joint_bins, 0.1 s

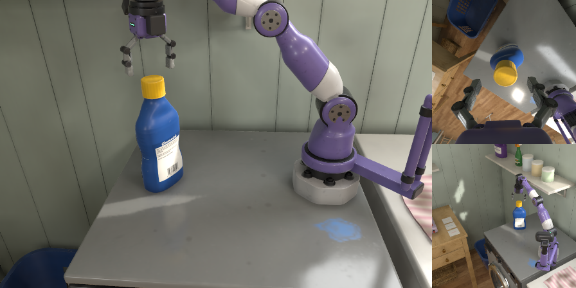R joints 44 33 39 1 105 47, 278 -270 283, 5 -4 -100, -100 4 -5, 82. Camera 631 383 529, -54 -67 -50, -77 64 -3

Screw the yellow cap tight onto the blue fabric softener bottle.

130 113 154 112 107 135 252
